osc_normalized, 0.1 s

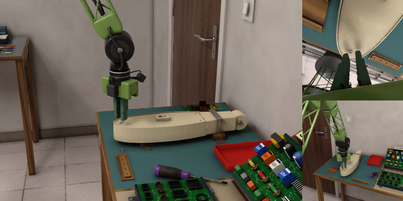R 720 -45 883, 0 0 -100, 65 -76 0, 15. Base. Camera 583 -1248 1414, 18 92 -36, 98 -19 0

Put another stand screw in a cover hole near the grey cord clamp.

[0.002, -0.012, -0.003, 0.000, 0.000, 0.238, 0.71, 0.000, 0.000, 0.000]
